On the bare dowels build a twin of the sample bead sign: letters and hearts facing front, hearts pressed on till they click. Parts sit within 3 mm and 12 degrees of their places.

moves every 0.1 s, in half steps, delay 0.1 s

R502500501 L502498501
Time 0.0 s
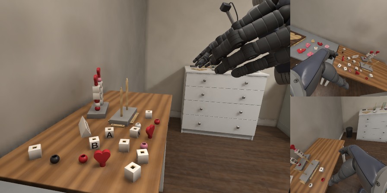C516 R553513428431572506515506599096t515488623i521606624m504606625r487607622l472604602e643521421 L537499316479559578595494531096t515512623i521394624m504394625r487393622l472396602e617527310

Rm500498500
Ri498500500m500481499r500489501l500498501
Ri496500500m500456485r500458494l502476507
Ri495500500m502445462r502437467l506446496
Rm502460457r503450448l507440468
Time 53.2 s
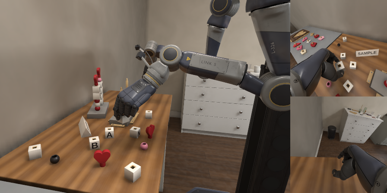C516 R503549527466591522554500584028t515517624i515576626m506543574r490540566l479539560e579526481 L482554384474592529574500568014t515473624i515433625m507455563r490458556l478459551e588525361

L496482520500538500500
L496482520500536500500
L495480517500536500500
L495480517500538500500
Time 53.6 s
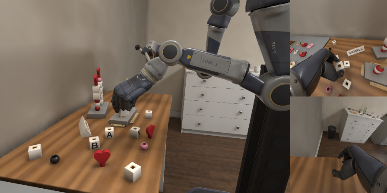C516 R503549527466591522554500584028t515517624i515576626m506543574r490540566l479539560e579526481 L482550389483592534590500544014t515473624i515433625m507455563r490458556l478459551e587525362

L496480520500538500500
L496480520502538501500
L496480520502538501500
L496482520500538500500
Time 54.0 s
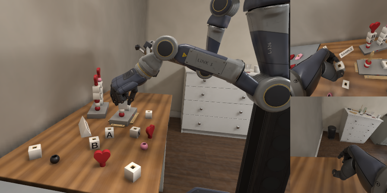C516 R503549527466591522554500584028t515517624i515576626m506543574r490540566l479539560e579526481 L481546394493592538599500517014t515473624i515433625m507455563r490458556l478459551e582527363

L496482520500538500500
L494480519500536500500
L496480520500536500500
L496480520500538500500
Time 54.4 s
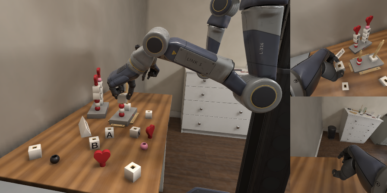C516 R503549527466591522554500584028t515517624i515576626m506543574r490540566l479539560e579526481 L480542398504592538599500488014t515473624i515433625m507455563r490458556l478459551e573528364

L496482520500538500500
L495480522500538500500
L495480522500538500500
L495480522500536500500
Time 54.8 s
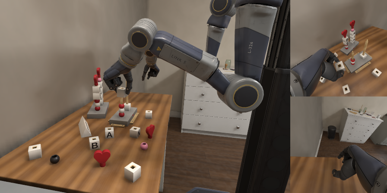C516 R503549527466591522554500584028t515517624i515576626m506543574r490540566l479539560e579526481 L479538403515592535592500460014t515473624i515433625m507455563r490458556l478459551e562528364

L495482522500536500500
L495482522500538500500
L497480523500538500500
L497480523501536498500
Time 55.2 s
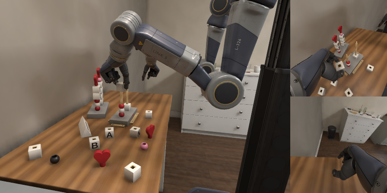C516 R503549527466591522554500584028t515517624i515576626m506543574r490540566l479539560e579526481 L478534408525592529577500436014t515473624i515433625m507455563r490458556l478459551e549526365

L497484523501536498500
L497488523500538500500
L497492523502538501500
L495496522502536501500
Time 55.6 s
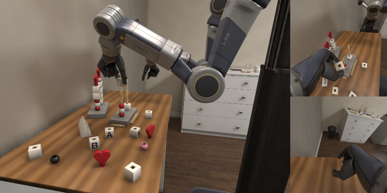C516 R503549527466591522554500584028t515517624i515576626m506543574r490540566l479539560e579526481 L477531413533592521555499416014t515473624i515433625m507455563r490458556l478459551e538522365

L495498522500536500500
L497500523500536500500
L497500523500538500500
L500498522500538500500
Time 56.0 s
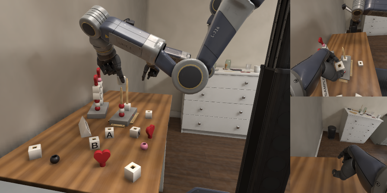C516 R503549527466591522554500584028t515517624i515576626m506543574r490540566l479539560e579526481 L476530418537592511529500404014t515473624i515433625m507455563r490458556l478459551e528517367

L499498523501536503500
L497498523501536503500
L498498521500536500500
L499498519500532500500
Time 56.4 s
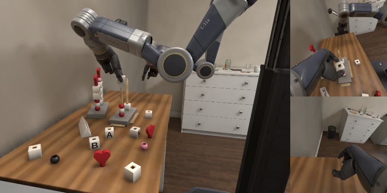C516 R503549527466591522554500584028t515517624i515576626m506543574r490540566l479539560e579526481 L476530422538592500501500400014t515473624i515433625m507455563r490458556l478459551e520510370

L500498515500522500500
L501498509500514500500
L501500503500508500500
hold
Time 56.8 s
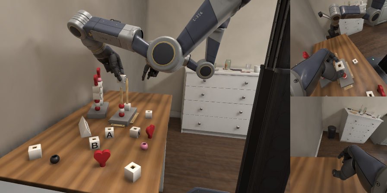C516 R503549527466591522554500584028t515517624i515576626m506543574r490540566l479539560e579526481 L475530425538592493482500402014t515473624i515433625m507455563r490458556l478459551e514505373

hold
L503498499
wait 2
L503504499
L501510498502500501500
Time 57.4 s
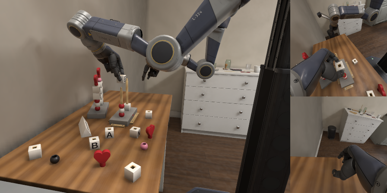C516 R503549527466591522554500584028t515517624i515576626m506543574r490540566l479539560e579526481 L475530426538592492481500402014t515473624i515433625m507455563r490458556l478459551e514505374

L502516496503502499500
L502522496503502499500
L502524496
L501526498502500501500
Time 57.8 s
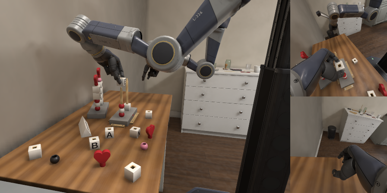C516 R503549527466591522554500584028t515517624i515576626m506543574r490540566l479539560e579526481 L475534425539592493480501402014t515473624i515433625m507455563r490458556l478459551e514505373

L501534498
L503546499
L503556499
L503560499
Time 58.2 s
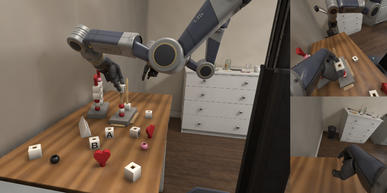C516 R503549527466591522554500584028t515517624i515576626m506543574r490540566l479539560e579526481 L475542425539592494480502402014t515473624i515433625m507455563r490458556l478459551e516506373

L503548499
L503532499t500490498i501511497r500499500
L503514499t500497499i500504499
L503504499t500501500i500499500r500501500
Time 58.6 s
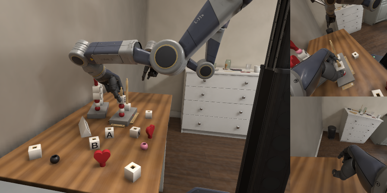C516 R503549527466591522554500584028t515517624i515576626m506543574r490540566l479539560e579526481 L475553425539592494480502402014t515473624i515433625m507455563r490458556l478459551e516507373

Lt500502500i500498500r500501500
Lt500503500i500497500
Lt500504500i500496500
Lt500507500i500493500m500501505r500500503l501502502
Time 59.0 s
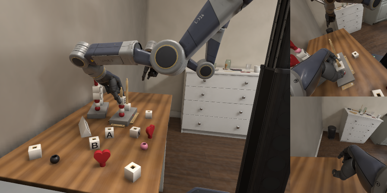C516 R503549527466591522554500584028t515517624i515576626m506543574r490540566l479539560e579526481 L475553425539592494480502402018t515475624i515430625m507455563r490458556l478459551e517507373

Li500495500m500502507r500501503l500502505
Lm500502507r500501507l500501504
Lt500502500m499500506l500500506
Ll501500504
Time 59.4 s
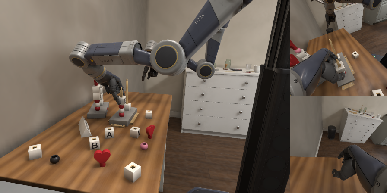C516 R503549527466591522554500584028t515517624i515576626m506543574r490540566l479539560e579526481 L475553425539592494480502402026t515481624i515424625m507457569r490459559l478461554e517507373

Lm500499503r500500502l501500504
Lr500500502
hold
Lr500500501
L501496498
L496484500
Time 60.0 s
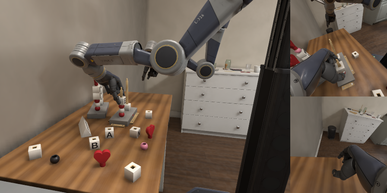C516 R503549527466591522554500584028t515517624i515576626m506543574r490540566l479539560e579526481 L475553425539592494480502402027t515483624i515424625m507457574r490459565l479461560e517507373

L488468502
L480444501
L477426497
L489422485500502500500
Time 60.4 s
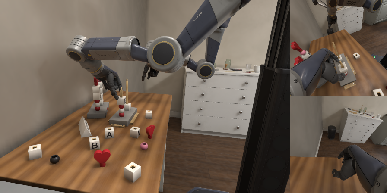C516 R503549527466591522554500584028t515517624i515576626m506543574r490540566l479539560e579526481 L472547426539592494480502402027t515483624i515424625m507457574r490459565l479461560e514505374

L508434469500506500500
L530468454498508499500
L543504442498510499500
L546540439498510499500
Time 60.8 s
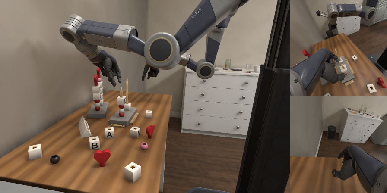C516 R503549527466591522554500584028t515517624i515576626m506543574r490540566l479539560e579526480 L473534420538592492477501403027t515483624i515424625m507457574r490459565l479461560e513504372

L546564441500510500500
L546576441500510500500
L545576443498510499500
L542574446498510499500
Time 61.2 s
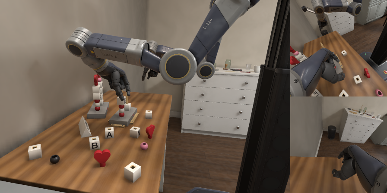C516 R503549527466591522554500584028t515517624i515576626m506543574r490540566l479539560e579526481 L482546406537592489470501405027t515483624i515424625m507457574r490459566l479461560e523513365

L539566451499508502500
L530548463499506502500
L518530477
L509514489498502499500
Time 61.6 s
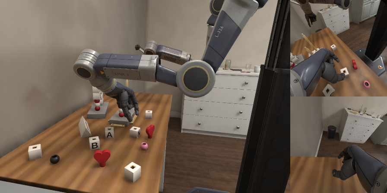C516 R503549527466591522554500584028t515517624i515576626m506543574r490540566l479539560e579526481 L490560396536592487464500407027t515483624i515424625m507457574r490459566l479461560e532519360

L504504495
hold
hold
L503504499
